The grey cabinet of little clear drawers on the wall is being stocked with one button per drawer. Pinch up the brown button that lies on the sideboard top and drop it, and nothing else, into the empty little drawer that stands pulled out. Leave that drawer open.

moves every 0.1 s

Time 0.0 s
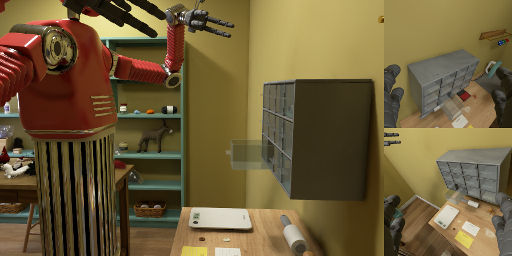C508 R471466410567537565558528424126t518426647i518574647m482574647r482426647e396516366 L522445532566530431431487428126t518574647i518426647m482426647r482574647e471485629

R499499500 L499499500
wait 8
R501500500
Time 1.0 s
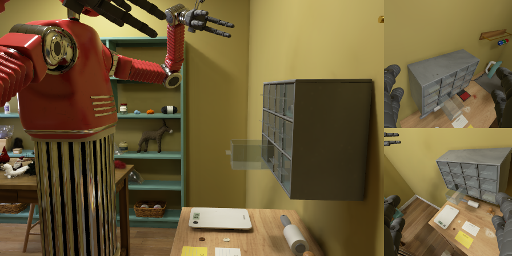C508 R471466410567537565558528424126t518426647i518574647m482574647r482426647e396516366 L522445532566530431431487428126t518574647i518426647m482426647r482574647e471485629

R506507501499501501500t500504500i500496500m500496500r500504500
R512517502498502502500t500507500i500493500m500493500r500507500
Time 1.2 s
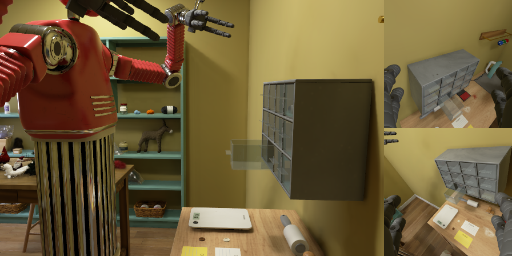C508 R473468410567539564557528423126t518428647i518571647m482571647r482429647e396517366 L522445532566530431431487428126t518574647i518426647m482426647r482574647e471485629

R518527503497502504500t500510500i500490500m500490500r500510500
R523536503496503505500t500510500i500490500m500490500r500510500
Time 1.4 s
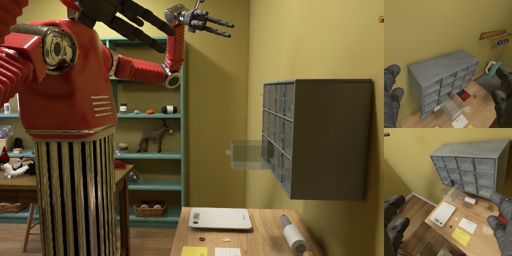C508 R478475411566543562555528421114t518435647i518565647m482565647r482435647e395518367 L522445532566530431431487428126t518574647i518426647m482426647r482574647e471485629

R525541505496504506500t500509500i500490500m500490500r500510500
R525544507495504506500t500507500i500489500m500489500r500511500
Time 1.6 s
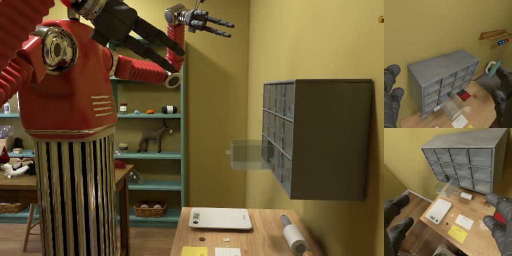C508 R484485412566548558551528419102t518441647i518559647m482559647r482441647e394520368 L522445532566530431431487428126t518574647i518426647m482426647r482574647e471485629

R524546510495504506500t500505500i500489500m500489500r500511500e492501501
R523546511495505506500t500505500i500489500m500489500r500511500
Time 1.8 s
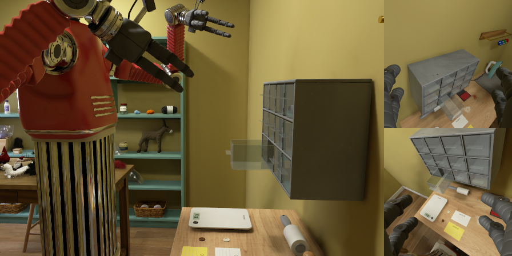C508 R489495414565553555548527417092t518444647i518552647m482552647r482448647e392520368 L522445532566530431431487428126t518574647i518426647m482426647r482574647e471485629

R522546512495505506500t500506499i500489498m500489498r500511498
R521547515494504506500t500507500i500489494m500489494r500511494
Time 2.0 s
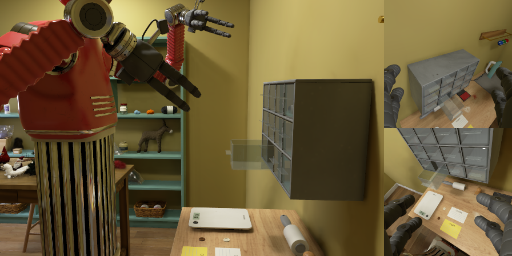C508 R494506417564558550544526414081t518448647i518545646m482545646r482455646e392519368 L522444532566530431431487428126t518574647i518426647m482426647r482574647e471485628

R518546517494504507500t500508500i500489490m500489490r500511490
R516547518495505507500t500509498i500490487m500490487r500510487
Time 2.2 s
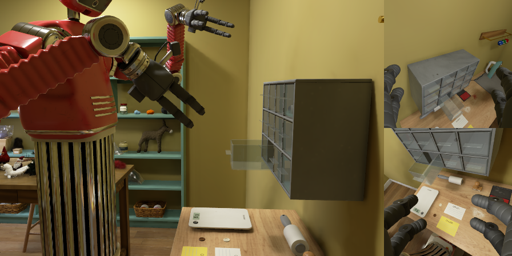C508 R497514420563562547541525412072t518451647i518539642m482539642r482461642e393517367 L522445532566530431431487428126t518574647i518426647m482426647r482574647e471485628

R515546520495505506500t500509494i500490489m500490489r500510489
R514546523494505506500t500509491i500490493m500490493r500510493
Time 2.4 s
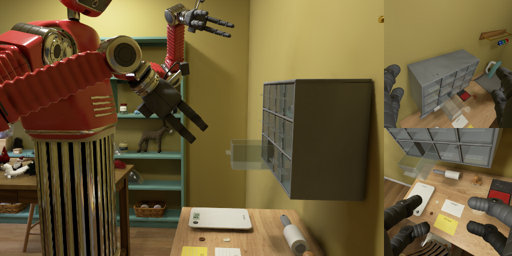C508 R500525424561567542536524410059t518458645i518533634m482533634r482467634e396516365 L522445532566530431431487428126t518574647i518426647m482426647r482574647e471485628

R512546525494505507500t500509488i500489497m500489497r500511497e526507503
R510545526495505507500t500509489i500494499m500494499r500506499e528524514
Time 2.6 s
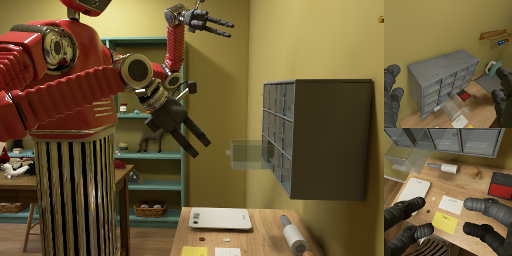C508 R503535429559572537532521408048t518464638i518527631m482527631r482473631e401516366 L522444532566530431431487428126t518574647i518426647m482426647r482574647e471485629

R508545528495504507500t500509493i500495500m500495500r500505500e527534522
R507543529495504506500t500508497
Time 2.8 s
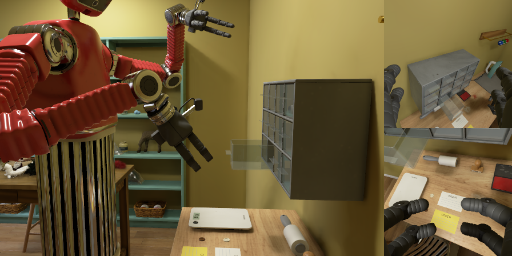C508 R505548437556577531527519406037t518471631i518523631m482523631r482477631e407524370 L522445532566530431431487428126t518574647i518426647m482426647r482574647e471485629

R505542531495504506500t500507499i500498500m500498500r500502500
R504542533495504507500t500506500
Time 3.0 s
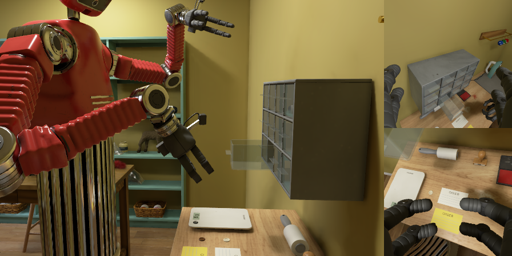C508 R506555442554580528524517405033t518474631i518522631m482522631r482478631e412532377 L522445532566530431431487428126t518574647i518426647m482426647r482574647e471485629

R503541534495504507500t500504500
R502541534495504506500
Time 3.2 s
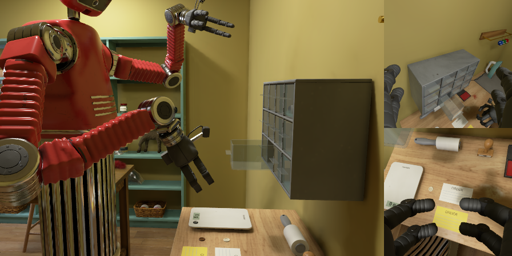C508 R507567451549584522520514403029t518477631i518522631m482522631r482478631e417538384 L522445532566530431431487428126t518574647i518426647m482426647r482574647e471485629

R501541535495504506500
R500540536495504506500e514527542
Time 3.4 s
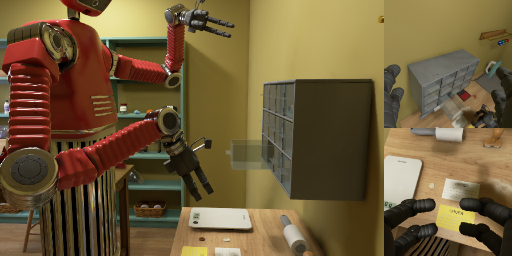C508 R507574456547586519517512402028t518478631i518522631m482522631r482478631e420544392 L522445532566530431431487428126t518574647i518426647m482426647r482574647e471485629

R500540537495504506500
R500539537495504506500
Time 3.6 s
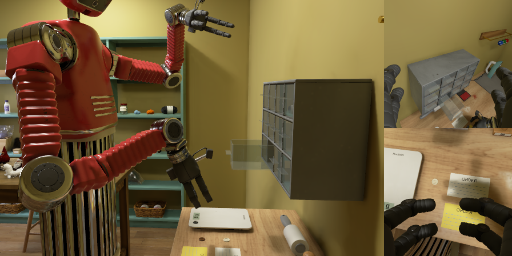C508 R507583464543589514514509401028t518478631i518522631m482522631r482478631e423550402 L522445532566530431431487428126t518574647i518426647m482426647r482574647e471485629

R500540537495504506500e521509531
R501539535496504506500e531498519
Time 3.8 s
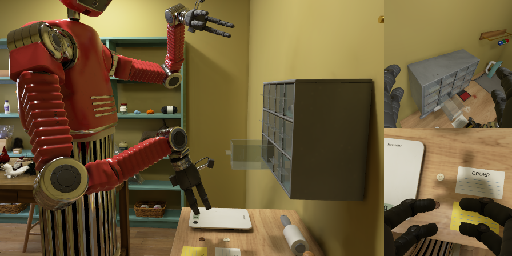C508 R507594474539592508510505401028t518478631i518522631m482522631r482478631e427552409 L522445532566530431431487428126t518574647i518426647m482426647r482574647e471485629

R503537528496504505500e531494515
R504534522496503504500e526495516
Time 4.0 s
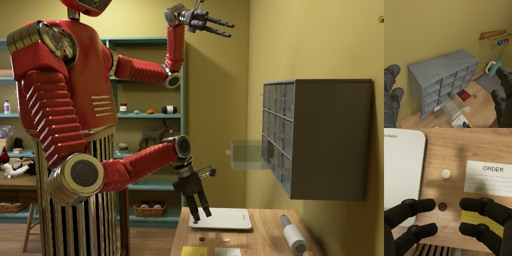C508 R508603480535593504506501400028t518478631i518522631m482522631r482478631e435551412 L522445532566530431431487428126t518574647i518426647m482426647r482574647e471485629

R503526514498502503500e516498514
R503517507499501503500
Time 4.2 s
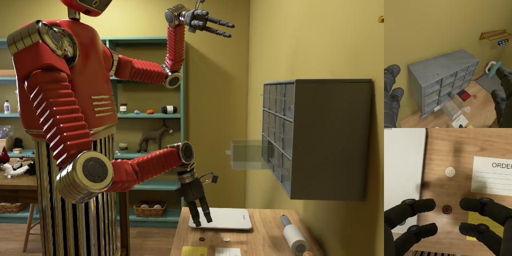C508 R509608482533594502505500400028t518478631i518522631m482522631r482478631e438550416 L522445532566530431431487428126t518574647i518426647m482426647r482574647e471485629

R501508502
R500501500500500500500
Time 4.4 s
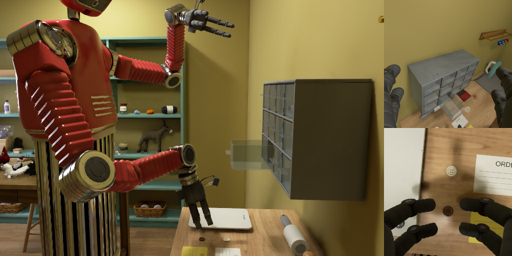C508 R509610483532595501505500400028t518478631i518522631m482522631r482478631e439550417 L522445532566530431431487428126t518574647i518426647m482426647r482574647e471485629

hold
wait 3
R499498500
